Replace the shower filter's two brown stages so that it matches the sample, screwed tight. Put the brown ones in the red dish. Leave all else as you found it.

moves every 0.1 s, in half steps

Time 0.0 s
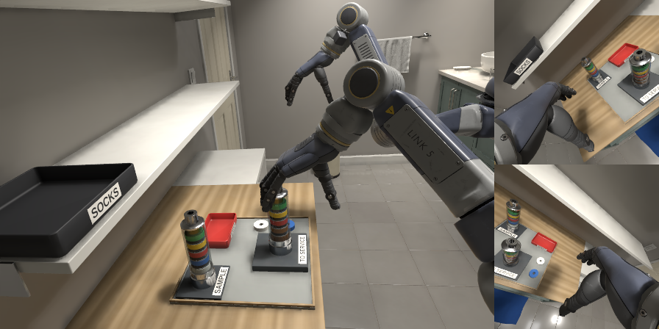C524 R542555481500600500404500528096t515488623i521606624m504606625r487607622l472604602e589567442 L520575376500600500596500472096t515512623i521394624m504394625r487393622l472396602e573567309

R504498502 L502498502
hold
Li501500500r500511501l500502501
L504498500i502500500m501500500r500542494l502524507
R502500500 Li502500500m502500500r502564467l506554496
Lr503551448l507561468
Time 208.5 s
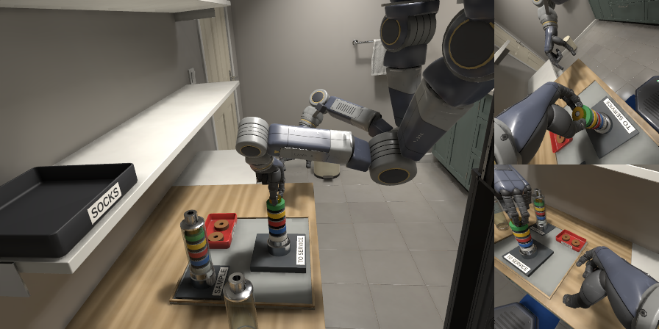C524 R531611494502591458400500494044t515506625i515587625m506544574r490540566l479539559e606587467 L511606436500600500471500404024t516472624i524435625m506433625r490457556l478458551e572573407

Lt499502500i500499500m500498500
Lt499503500i500498500m500497500
Lt499504500i500496500m500496500
Lt499506500i499493500m500495500r500501502l500502504
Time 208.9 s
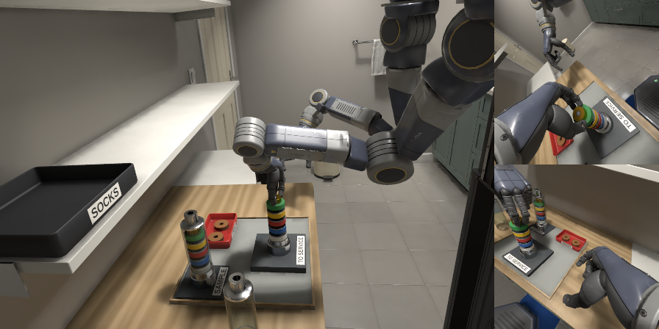C524 R531611494502591458400500494044t515506625i515587625m506544574r490540566l479539559e606587467 L510606436500600500470500405031t516476624i525432626m506429625r490457556l478458551e571573408

L500498498500498500500i499493500m500497500r500502506l500501503
L502498498500466500500t499502500i499496500r500501504l501502506e530504504
L504500498500422500500r500501503l501500503
L506500498500398500500r500500502l500500503e596522486
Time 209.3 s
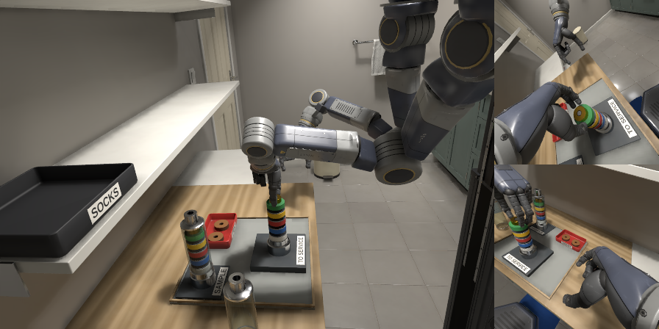C524 R531611494502591458400500494044t515506625i515587625m506544574r490540566l479539559e606587466 L510606436501600500499500400039t515480624i524426626m506426625r490459561l479460556e579574407

L504498498500392500500l500500502
L502498498500392500500r500500502e596504486
L500498498500392500500r500500502
L500500500500392500500r500500502l500500501e584466526
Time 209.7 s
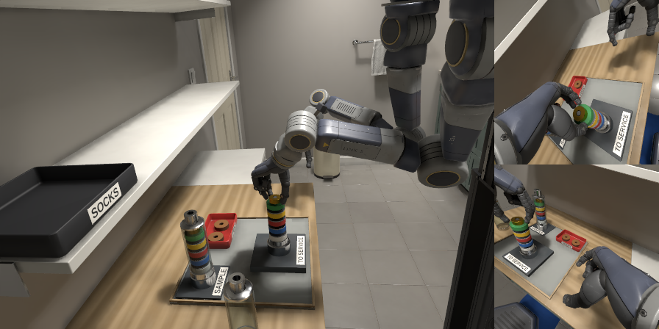C524 R531611494502591458400500494044t515506625i515587625m506544574r490540566l479539559e606587467 L510606436500600500573500432039t515480624i524426626m506426625r490459563l478460558e600575405

L502500500500394500500r500500502
L504500500500398500500
L504500500498402500500
L502500502498404498500r500501501l501501501
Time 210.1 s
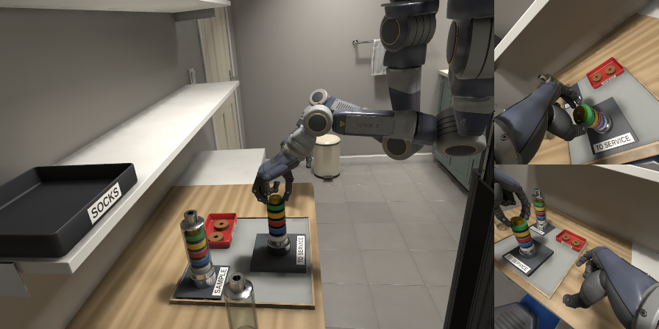C524 R531611494502591458400500494044t515506625i515587625m506544574r490540566l479539559e606587467 L510606436500600501600500503039t515480624i524426626m506426625r490459565l478460559e612562416

L500498500498404498500
L500496498500400500500
L500496498500396500500
L498498498500392500500
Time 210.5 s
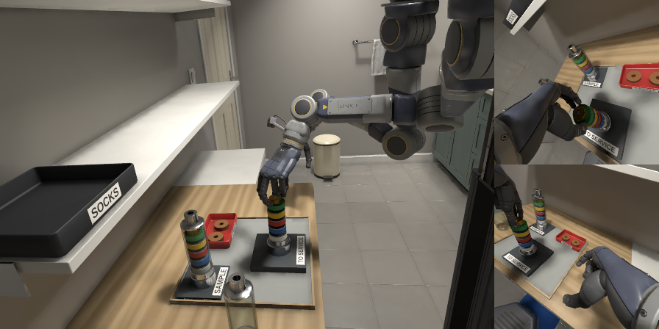C524 R531611494502591458400500494044t515506625i515587625m506544574r490540566l479539559e606587467 L510606436501600501570499571039t515480624i524426626m506426625r490460566l479461560e603553427

L498498498500390500500e400450544
L500498498500390500500
L500498496500392500500
L500498496500392500500e384452508
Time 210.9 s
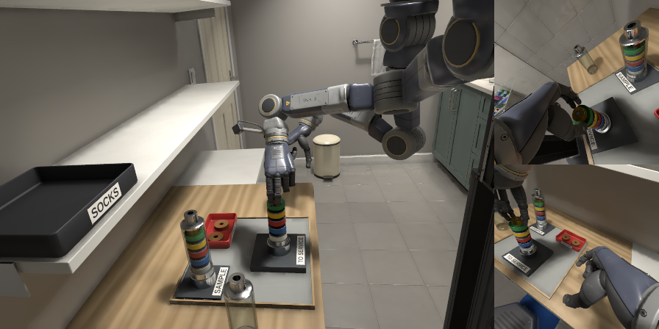C524 R531611494502591458400500494044t515506625i515587625m506544574r490540566l479539559e606587466 L510606436499600500494500600039t515480624i524426626m506426625r490460566l479461560e580543434

L502498496502390498500
L502498498502402498500t500495500i500506500m500505500
L504498498502442500500
L504500498t501489498i499506499m500506498r500500499l500499499
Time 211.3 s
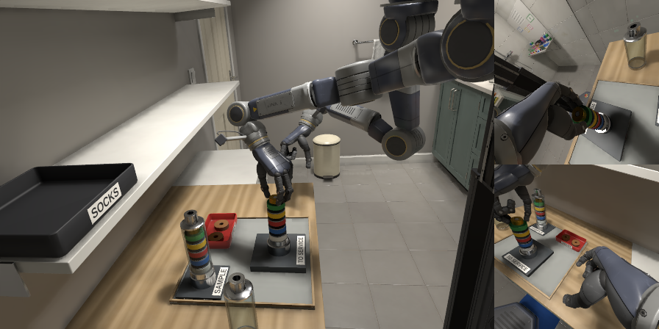C524 R531611494502591458400500494044t515506625i515587625m506544574r490540566l479539559e606587466 L510606436500600500435500576034t515478624i524429626m506429626r490460566l479461560e562536432

Lt500498500i500504500m500504500r500499500
Lt500502500i500505500m500502500
Lt500487497i499507498m500506498r500500499l500500499
L502500498500512500500t502471490i498513496m499513495r500500497l500500497
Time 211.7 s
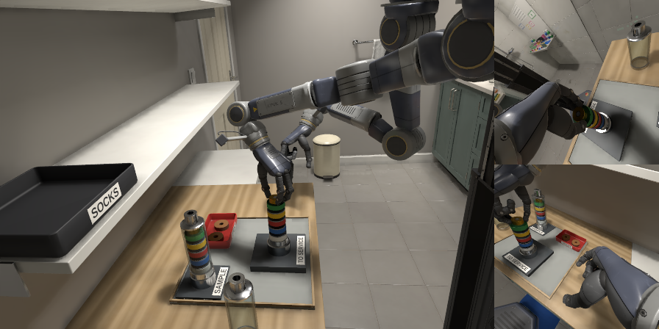C524 R531611494502591458400500494044t515506625i515587625m506544574r490540566l479539559e606587466 L510606436500600500433500574027t516475624i524434625m506433625r490459566l479460559e562536432

L502500498500550500500t504461483i497517493m499517492e536508510
L502498498500586500500t503463484r500500497
L504498498500600500500t503463484i498518494m500519493r500500497l501499498
L506498496500604502500m500519492l501499498e608542498
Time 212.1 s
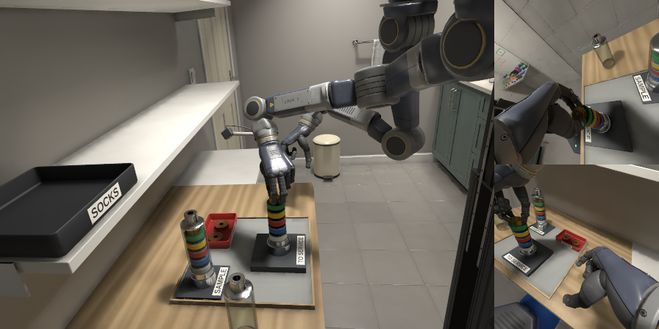C524 R531611494502591458400500494044t515506625i515587625m506544574r490540566l479539559e606587466 L510606436500600501481499598022t517472624i523435625m505433624r490460562l479460556e576541434

L506500496500606502500t502464484m500518492r500500497l501499498
L504500496498606502500t500467486i497516495m500516493r500500497l500500498e604546474
L504500496498604500500t499471488i497513495m500514494l500500498
L504500496500604500500t499473490i497512496m500513495r500499497l500500498
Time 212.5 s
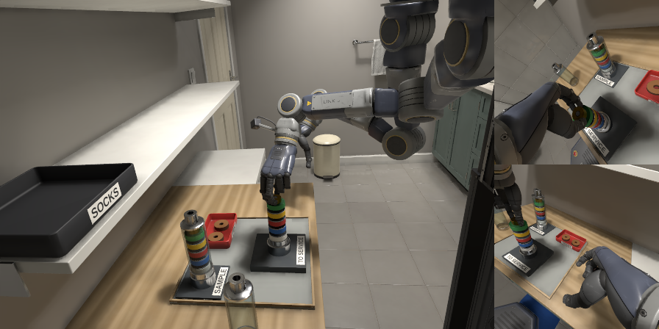C524 R531611494502591458400500494044t515506625i515587625m506544574r490540566l479539559e606587466 L510606437501600501557499582022t518472624i524435625m506434625r490460559l479459553e599551429

L504500494500602502500t498476491i498511496m500512495l500499498e572540454
L504500494500600502500t498477492i498511497m500511496
L502500494500596502500t497478492r499499499
L502500494500592502500
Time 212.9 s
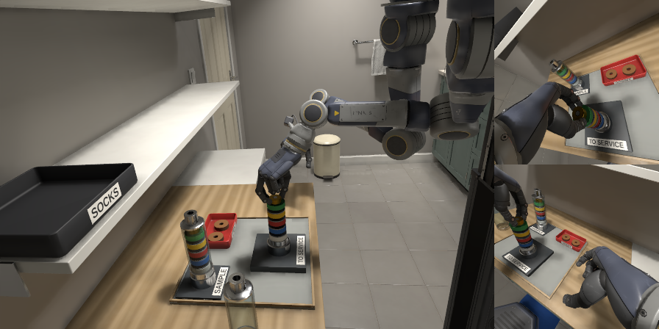C524 R531611494502591458400500494044t515506625i515587625m506544574r490540566l479539559e606587466 L510606437501600500598499520023t517472624i524435625m506433625r490459556l478458551e612558420

L500500494500592502500t498477492r499498499
L498500494500594502500t498476492i498513496m500513495
L498498494502596502500t498475491
L498498494502600500500m500513495
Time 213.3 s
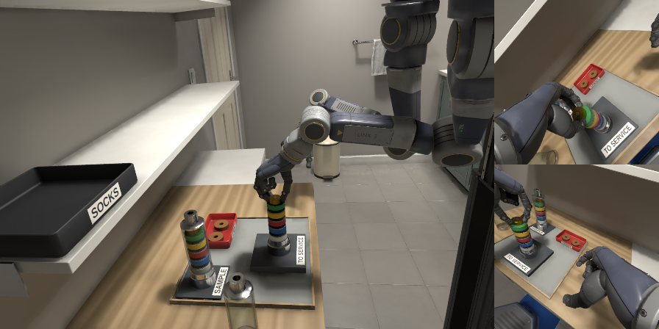C524 R531611494502591458400500494044t515506625i515587625m506544574r490540566l479539559e606587467 L510606436500600500587500451023t517472624i524435625m506433625r490457556l478458551e606570410

L498498494502580502500
L500498496502540502500
hold
L502498498t494474491m500510496
